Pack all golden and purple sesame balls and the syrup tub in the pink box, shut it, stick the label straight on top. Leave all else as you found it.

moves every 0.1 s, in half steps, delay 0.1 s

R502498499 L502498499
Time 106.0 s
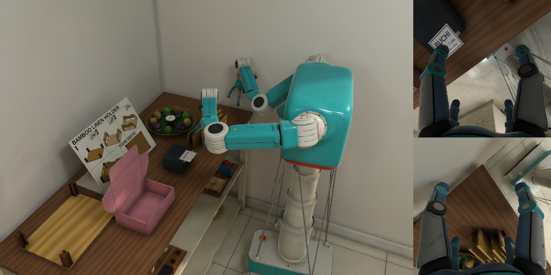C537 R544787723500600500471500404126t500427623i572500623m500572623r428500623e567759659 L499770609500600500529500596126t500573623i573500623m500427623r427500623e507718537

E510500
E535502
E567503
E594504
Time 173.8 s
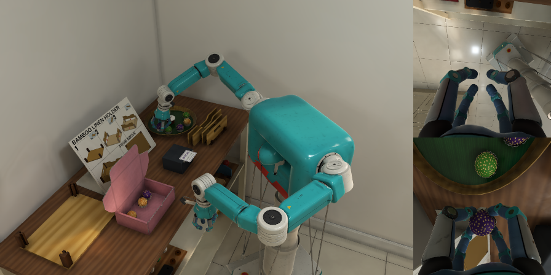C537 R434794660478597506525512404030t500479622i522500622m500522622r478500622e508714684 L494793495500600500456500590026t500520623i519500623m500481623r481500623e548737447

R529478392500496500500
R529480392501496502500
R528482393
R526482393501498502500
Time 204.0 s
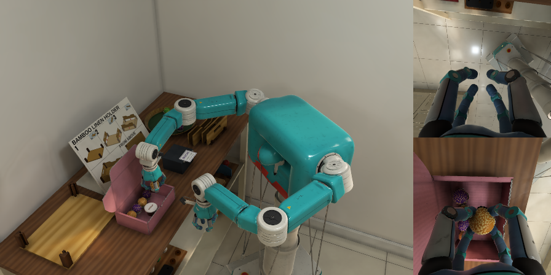C537 R440788544502599514538513408028t500479622i521500622m500520622r480500622e473730601 L494793495500600500456500590026t500520623i519500623m500481623r481500623e548737447

hold
R503498501
R503514503
R503536508
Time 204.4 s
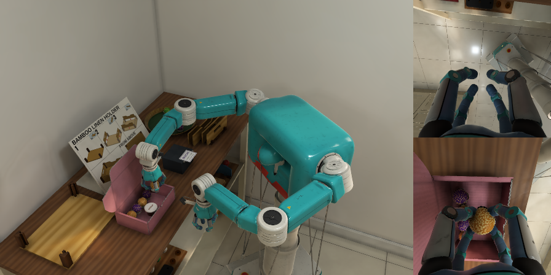C537 R440788544502599514538513408028t500479622i522500622m500520622r480500622e473730601 L494793495500600500456500590026t500520623i519500623m500481623r481500623e548737447

R504556511
R505570513
R504570511
R503562509
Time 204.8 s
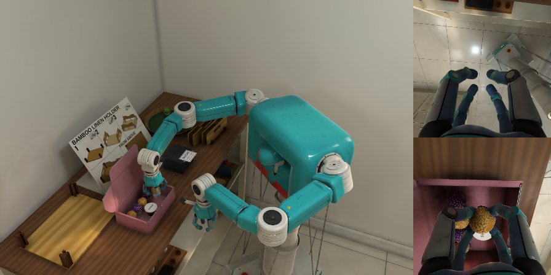C537 R441799546502599514538513408028t500479622i522500622m500520622r480500622e473736603 L494793495500600500456500590026t500520623i519500623m500481623r481500623e548737447

R502546506
R501532504
R501516504
hold
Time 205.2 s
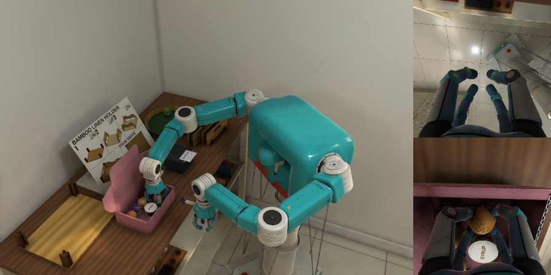C537 R441810548502599514538513408028t500479622i522500622m500520622r480500622e474742603 L494793495500600500456500590026t500520623i519500623m500481623r481500623e548737447

hold
hold
hold
hold
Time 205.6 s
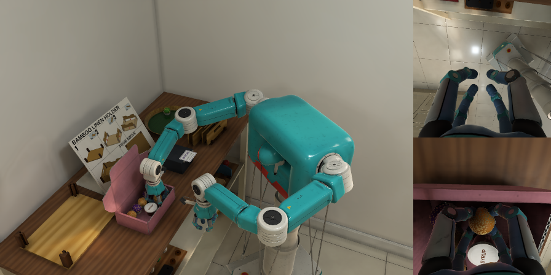C537 R441811548502599514538513408028t500479622i522500622m500520622r480500622e474742603 L494793495500600500456500590026t500520623i519500623m500481623r481500623e548737447

hold
hold
hold
hold
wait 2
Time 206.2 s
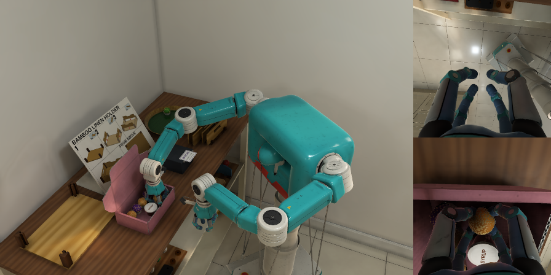C537 R441811548502599514538513408028t500479622i522500622m500520622r480500622e474742603 L494793495500600500456500590026t500520623i519500623m500481623r481500623e548737447

hold
hold
hold
hold
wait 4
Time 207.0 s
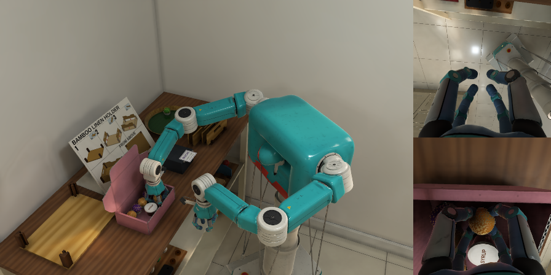C537 R441811548502599514538513408028t500479622i522500622m500520622r480500622e474742603 L494793495500600500456500590026t500520623i519500623m500481623r481500623e548737447

hold
Rr504500499
Rt500499500i500500499m500501500r500500499
Rt500492501i507500501m500509501r492500501
Rt500487501i512500501m500514501r487500501
Rt500489501i511500501m500513501r488500501
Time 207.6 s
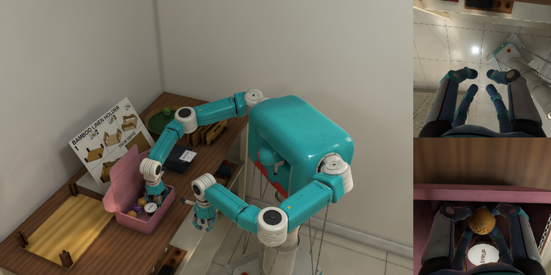C537 R441811548502599514538513408034t500476623i524500622m500523622r477500622e474742603 L494793495500600500456500590026t500520623i519500623m500481623r481500623e548737447

Rt500493500i508500500m500508500
Rt500498500i504500500m500503500r496500500
Ri501500500
R502494499
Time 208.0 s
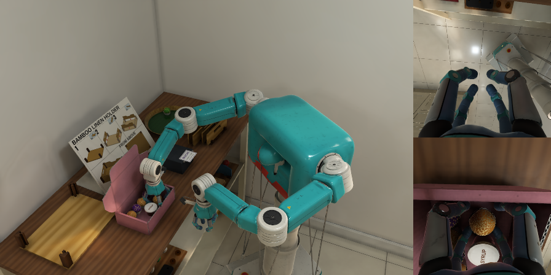C537 R441811548502599514538513408056t500465623i535500623m500535623r466500623e474742603 L494793495500600500456500590026t500520623i519500623m500481623r481500623e548737447

R502482499
R501466497
R501446497
R504430505500502500500
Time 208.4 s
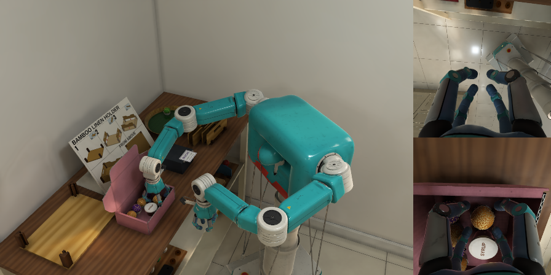C537 R441807547502599514538513408056t500465623i535500623m500535623r465500623e473741603 L494793495500600500456500590026t500520623i519500623m500481623r481500623e548737447

R513432538496504501500
R524444572495504504500
R529462600493506505500
R529472606492508503500
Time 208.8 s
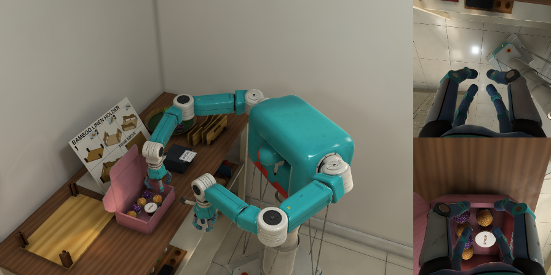C537 R444794557500599512536511407056t500465623i535500623m500535623r465500623e471733615 L494793495500600500456500590026t500520623i519500623m500481623r481500623e548737447

R528480609492510503500
R526484610492510503500
R524486610492510503500
R523488611494512502500
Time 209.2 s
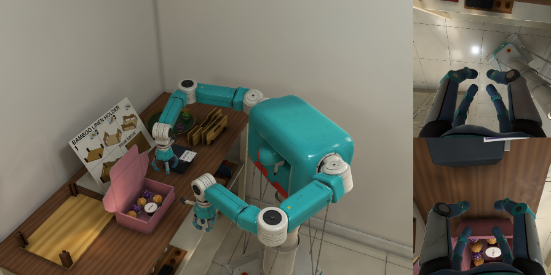C537 R449791581498600505529506404056t500465623i535500623m500535623r465500623e474728643 L494793495500600500456500590026t500520623i519500623m500481623r481500623e548737447

R521490612494512502500
R519490612494510502500
R517492613492510503500
R514492612492512503500
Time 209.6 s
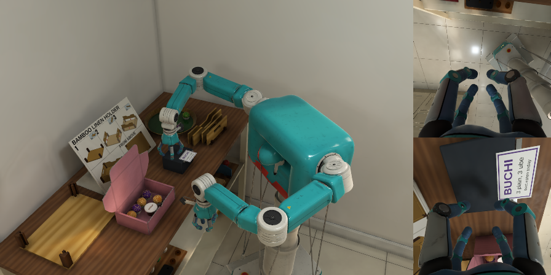C537 R453789604496600501520502402056t500465623i535500623m500535623r465500623e486723665 L494793495500600500456500590026t500520623i519500623m500481623r481500623e548737447

R514492612494510502500
R512492612494508502500
R511494613494508502500
R511494613494508502500
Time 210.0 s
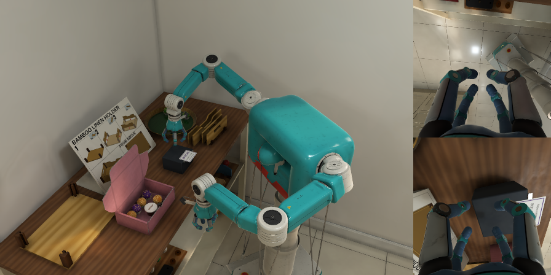C537 R456788628494600496513497401056t500465623i535500623m500535623r465500623e503715681 L494793495500600500456500590026t500520623i519500623m500481623r481500623e548737447

R511494613494508502500
R508492612494508502500
R508492612494508502500
R508494612494508502500
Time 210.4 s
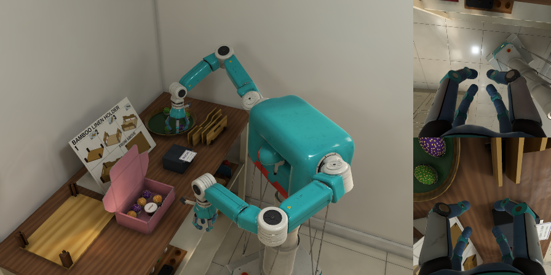C537 R458787652493599492507493401056t500465623i535500623m500535623r465500623e519706687 L494793495500600500456500590026t500520623i519500623m500481623r481500623e548737447

R509494614494506502500e541484509
R508494612494506502500e535492509
R508500605494506502500
R506510594494506502500
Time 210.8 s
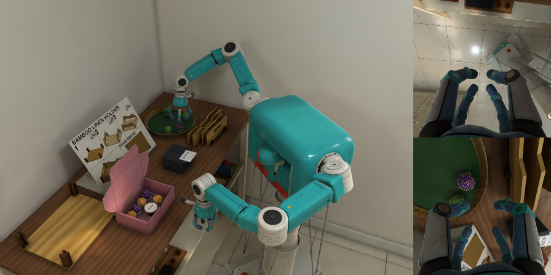C537 R459787676491599488502488401056t500465623i535500623m500535623r465500623e529701689 L494793495500600500456500590026t500520623i519500623m500481623r481500623e548737447

R501526561
R499536528500502500500
R499526509
R501508502
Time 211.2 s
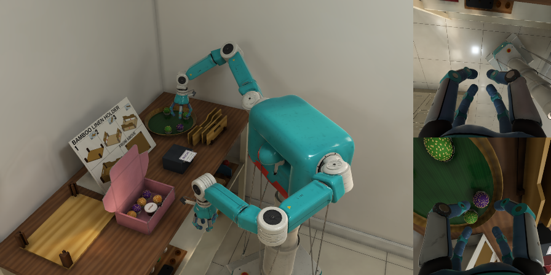C537 R459793687490599486500486401056t500465623i535500623m500535623r465500623e528703689 L494793495500600500456500590026t500520623i519500623m500481623r481500623e548737447

hold
hold
R500522500
R497548499
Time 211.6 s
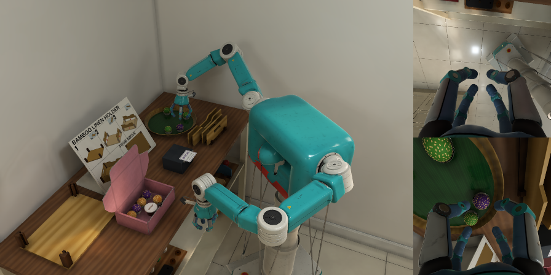C537 R459794687490599486500486401056t500465623i535500623m500535623r465500623e527703689 L494793495500600500456500590026t500520623i519500623m500481623r481500623e548737447

R497564497
R494566496
R496556495
R499540496
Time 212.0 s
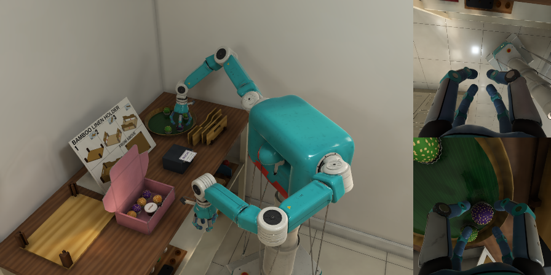C537 R458808686490599486500486401056t500465623i535500623m500535623r465500623e521708689 L494793495500600500456500590026t500520623i519500623m500481623r481500623e548737447

R500520500
hold
hold
hold
Rt500509500i492500500m500492500r508500500
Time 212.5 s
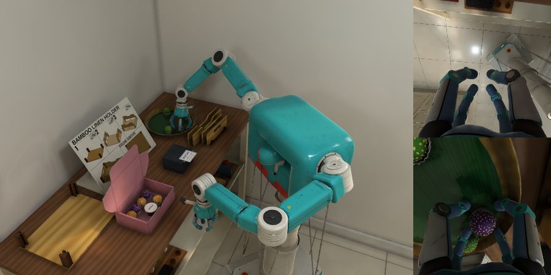C537 R458812686490599486500486401056t500465623i535500623m500535623r465500623e518710688 L494793495500600500456500590026t500520623i519500623m500481623r481500623e548737447

Rt500512500i488500500m500488500r512500500
Rt500511500i488500500m500488500r512500500
Rt500503499i495500499m500495499r505500499
Rt500506498i492500497m500491497r508500497
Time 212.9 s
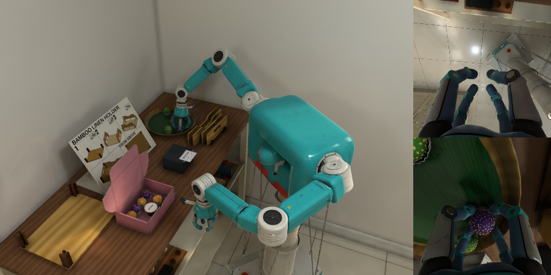C537 R458812686490599486500486401036t500476623i524500623m500525624r475500624e518710688 L494793495500600500456500590026t500520623i519500623m500481623r481500623e548737447

Rt500506498i492500497r508500497
Ri493500498
hold
hold
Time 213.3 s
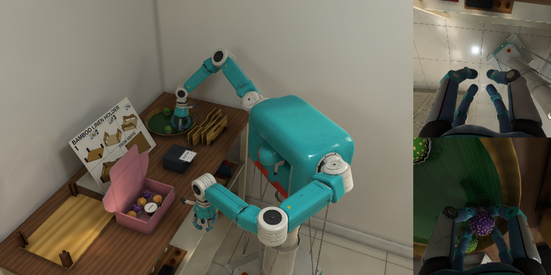C537 R458812686490599486500486401030t500479622i521500622m500522622r478500622e518710688 L494793495500600500456500590026t500520623i519500623m500481623r481500623e548737447

R502482499m500494498
R501464497
R500446487
R498438471498498501500t500503499
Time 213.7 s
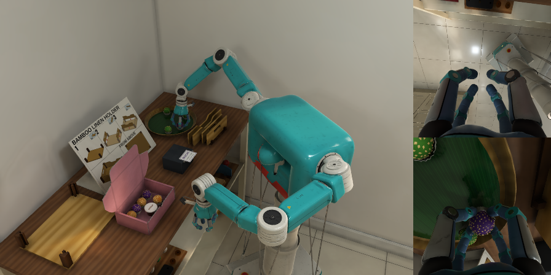C537 R458807686490599486500486401029t500480622i521500622m500522622r478500622e519709689 L494793495500600500456500590026t500520623i519500623m500481623r481500623e548737447

R493442443498496501500
R489450417500496500500
R489458402500494500500
R489464398498492501500
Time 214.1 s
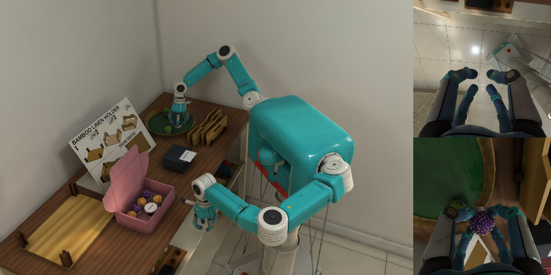C537 R456796672490598486502486401029t500480622i521500622m500522622r478500622e523705689 L494793495500600500456500590026t500520623i519500623m500481623r481500623e548737447

R490470395498492501500
R492474395501494502500
R494478394501492502500
R496480393499492503500
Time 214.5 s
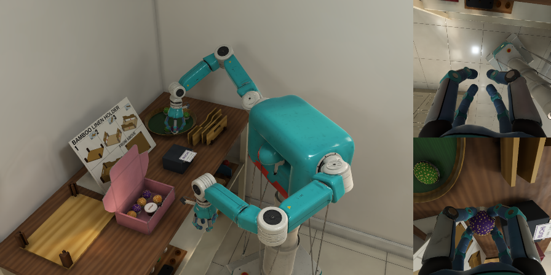C537 R454790649489598485508486401029t500480622i521500622m500522622r478500622e519706688 L494793495500600500456500590026t500520623i519500623m500481623r481500623e548737447

R496482393499492503500
R498482393499492503500
R497484391500492500500e441524470
R495486391500492500500e435522461
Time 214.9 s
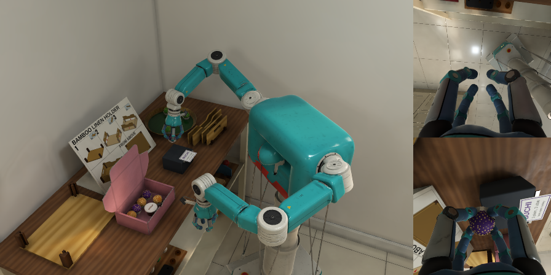C537 R453786626489598484514486402029t500480622i521500622m500522622r478500622e510711684 L494793495500600500456500590026t500520623i519500623m500481623r481500623e548737447

R493488392501492502500
R494490394499494503500
R492490395499496503500
R491490393498496501500
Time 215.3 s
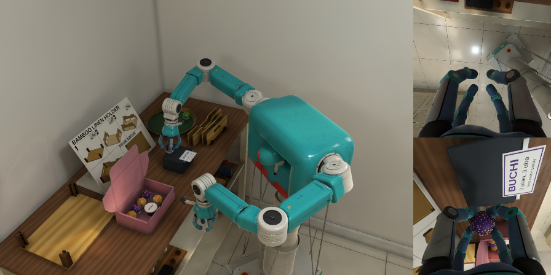C537 R451785606489598484519486403029t500480622i521500622m500522622r478500622e495716675 L494793495500600500456500590026t500520623i519500623m500481623r481500623e548737447

R489492391500494500500
R485492393
R483492393498496501500
R481492394e456508407
